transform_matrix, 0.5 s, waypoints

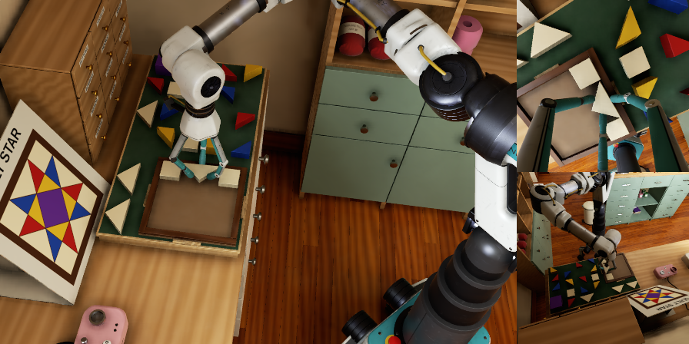R 357 -550 58, 0 0 -100, -97 22 0, 33, tips 0 -24 199, 20 11 199, -19 12 199. Base. Camera 855 156 1165, -43 -44 -79, -77 63 6
matrix: -0.224 -0.975 0.001 0.357 -0.975 0.224 0.001 -0.550 -0.002 -0.001 -1.000 0.058; gripper: 0.033; thumb: 0.000 -0.024 0.199; index: 0.020 0.011 0.199; middle: -0.019 0.012 0.199
base: 0.000 0.000 0.000

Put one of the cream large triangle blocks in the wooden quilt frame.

matrix: -0.254 -0.967 -0.002 0.357 -0.967 0.254 0.004 -0.552 -0.003 0.003 -1.000 0.058; gripper: 0.018; thumb: 0.000 -0.023 0.198; index: 0.017 0.009 0.199; middle: -0.017 0.011 0.199
